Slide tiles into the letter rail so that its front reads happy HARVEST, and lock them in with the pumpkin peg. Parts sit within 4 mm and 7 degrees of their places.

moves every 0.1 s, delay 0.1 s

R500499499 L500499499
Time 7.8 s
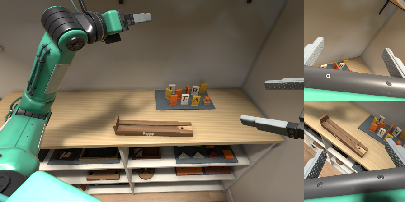C541 R561551308451551571570474567110e651588249 L492525377566507575573468439110e396592336

B502502505
B507509517
B513517533
B518525548
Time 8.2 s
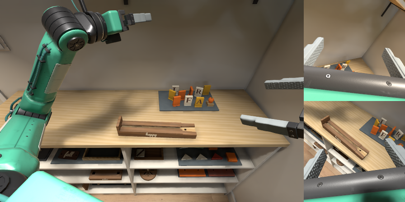C541 R561551308451551571570474567110e651588248 L492525377566507575573468439110e397592337

B522531558
B525534564
R498499497 B525534566
B523533563
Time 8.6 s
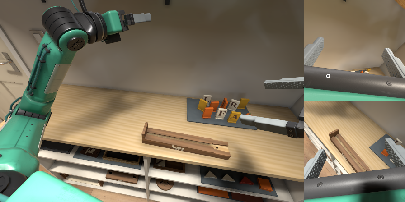C541 R561551308451551571570474567110e653588243 L492525377566507575573468439110e400592336

B520529555
B517522544
B511514529
B505506512
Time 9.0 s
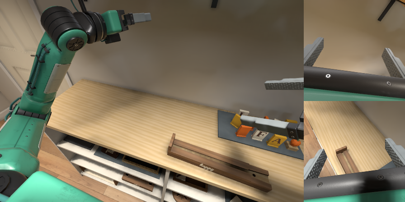C542 R561551307451551571570474567110e653587246 L492525377566507575572467439110e399592335

hold
hold
hold
hold
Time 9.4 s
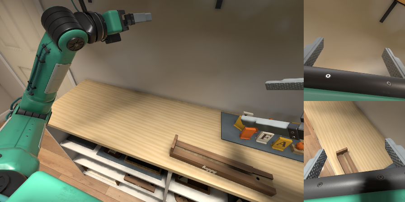C541 R561551308451551571570474567110e651588250 L492525377566507575573468439110e395592336

hold
hold
hold
R508500504498501500500
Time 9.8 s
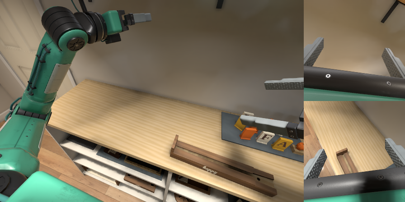C541 R561551308451551571570474567110e651588249 L492525377566507575572468439110e396592335

R517501511496503499500
R527504519494506498500
R534507525492507498500
R538510527491508498500
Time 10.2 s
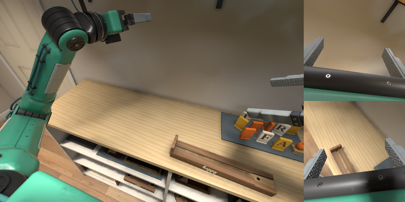C541 R571552315457557570574478564110e652587247 L492525377566507575573468439110e396592336

R540514528491508497500
R540517527491508497500
R539520527491509497500
R538523526491509497500
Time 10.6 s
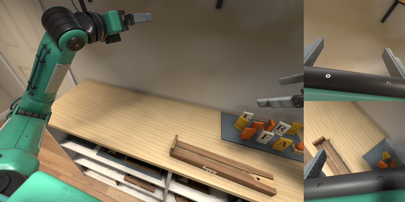C541 R588559327467568565580484558110e653586245 L492525377566507575573468439110e396592336

R537525525491509497500
R536527524491509498500
R534528523491508497500
R533530522490508497500
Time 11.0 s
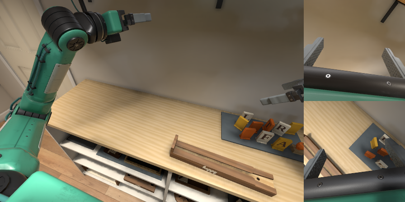C541 R605571339477578558587490549110e653587244 L492525377566507575573468439110e396592336

R533532522491509497500
R531534521491509497500
R530534520491508497500
R530535520491508497500
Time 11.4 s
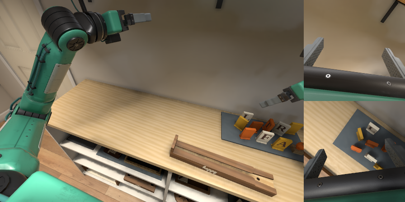C541 R619586349487587547592493539110e652588247 L492525377566507575573468439110e396592335

R529536519491509497500
R526535518491508497500
R523532516492507497500
R517524511494506498500
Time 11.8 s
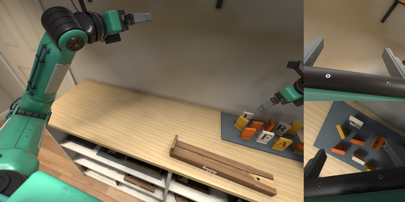C541 R632602357495593535596495529110e649589252 L492525377566507575573468439110e396592335

R511515507497504499500
R505506503499502499500
hold
hold
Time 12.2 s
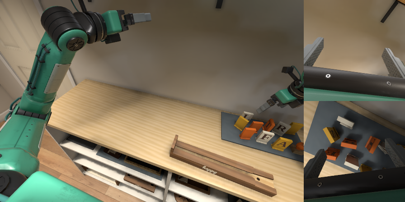C541 R636609360498595531597495524110e647589256 L492525377566507575573468439110e396592335

hold
hold
hold
hold
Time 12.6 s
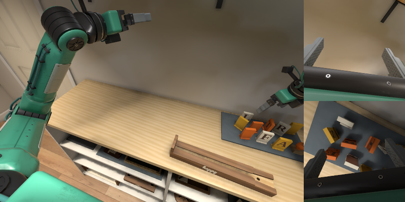C541 R636609360498595531597494524110e647589256 L492525377566507575573468439110e396592335

R499498498
hold
hold
hold
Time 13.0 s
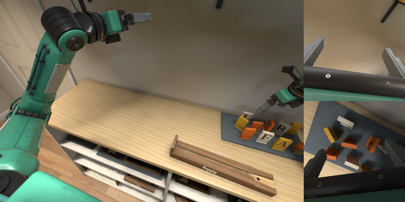C541 R636608360498595531597494524110e647589256 L492525377566507575573468439110e396592335

R497501499500503500496
R495502499500508500489
R494503499501512500500e495508504
R495502500501516500493
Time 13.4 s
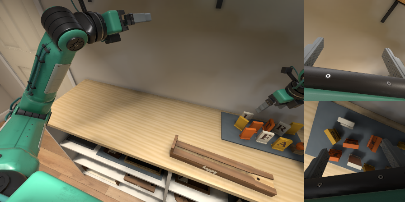C541 R635609360500595531599494516099e647590256 L492525377566507575573468439110e396592335

R496503499500518501500
R497502499500518501492
R497502499501518500500
R497502499501519500493
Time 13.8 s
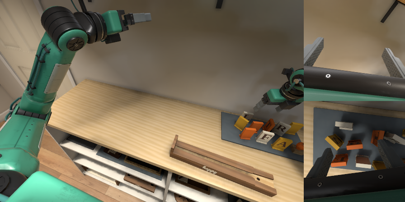C541 R633611360508595531599496489084e645592257 L492525377566507575573468439110e396592335

R497502498501519500500
R497502498501518500493
R497502498500518500500
R497503499500519500493
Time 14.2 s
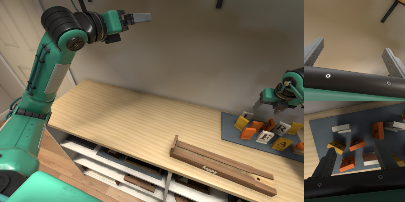C541 R632612360516595528592496461070e644594259 L492525377566507575573468439110e396592335

R497503499501519500500
R497502498501518500493e496499507
R498502497501518500500e500491506
R498502498501519500493e500489506
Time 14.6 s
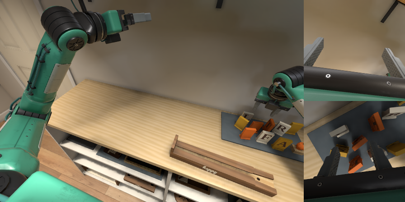C541 R631613360523594524577497436056e641595262 L492525377566507575573468439110e396592335

R498502498501519500500e500488507
R497503498501518500492e499490507
R498503498501518500500e499489508
R498503497500518500493e498490508
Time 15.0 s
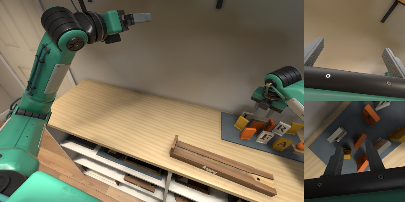C541 R630615359529594517556498417041e642590264 L492525377566507575573468439110e396592335

R498503497500518499500e497490509
R497503497501519499495e497489509
R497503498501519500500e497489508
R498503498501518500500e496491509
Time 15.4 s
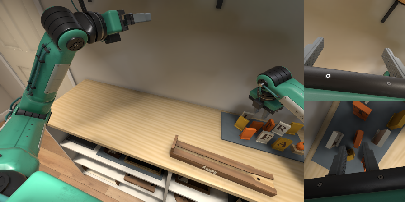C541 R629617358534594509529498404029e641585267 L492525377566507575573468439110e396592335

R499504497501518500500e497490508
R499504497501518499500e497486509
R500504497500518499500e496486509
R500505497500516500497e496489508
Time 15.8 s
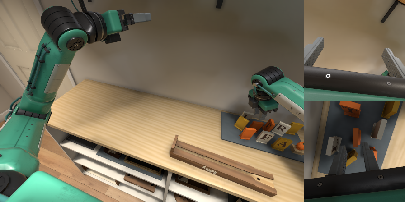C541 R628619358536593500502500400029e641580270 L492525377566507575573468439110e396592335

R501507497501511500500e498493505
R502508498501507500500e498497504
R502505498
hold
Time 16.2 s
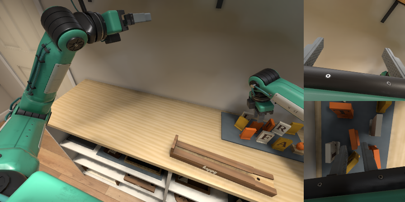C541 R629623357535593495486500401026e640577272 L492525377566507575573468439110e396592335

hold
hold
hold
hold
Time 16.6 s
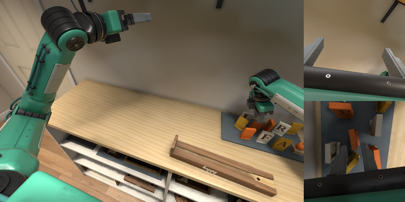C541 R629623357535594495486500401026e640577272 L492525377566507575573468439110e396592335

R502508500
R505517501500501500500
R507522500
R508522498
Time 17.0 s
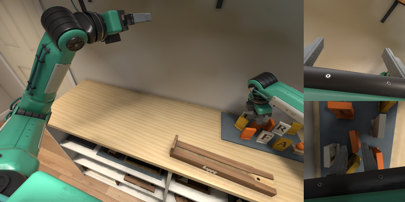C541 R630628358535594495485500401026e640578272 L492525377566507575573468439110e396592335

R507519497
R506515498
R505512498
R504508498
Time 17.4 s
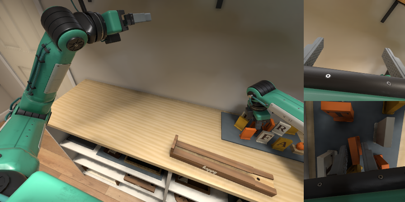C541 R633636357535594495485500401026e640582270 L492525377566507575573468439110e396592335

R502504498
hold
hold
R500499499500500500474
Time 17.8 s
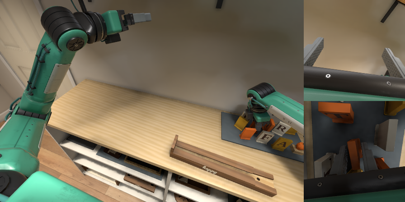C541 R634638357535594495485500401026e640583270 L492525377566507575573468439110e396592335

hold
hold
hold
hold
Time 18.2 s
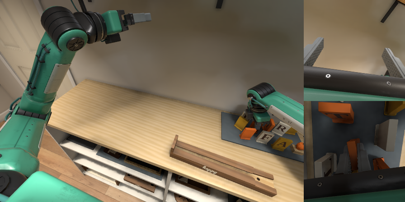C541 R634638357535594495485500401011e640583270 L492525377566507575573468439110e396592335

hold
R500489499
R500477499
R500464499
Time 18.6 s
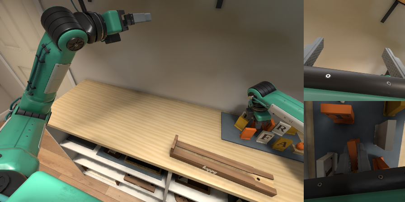C541 R634635357535594495485500401011e640582270 L492525377566507575573468439110e396592335

R499455496500499500500
R496457487500495500500
R493465478500491500500e514478487
R493476477499486500500e516479481
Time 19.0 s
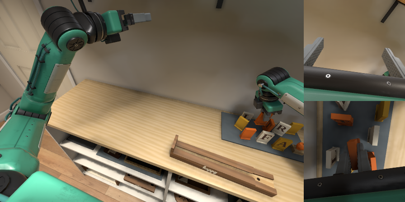C541 R633618354536593497491500400011e643575268 L492525377566507575572468439110e396592335

R494486480499483500500e513486483
R494493484499482500500
R494495486500482501500
R495496486500482501500
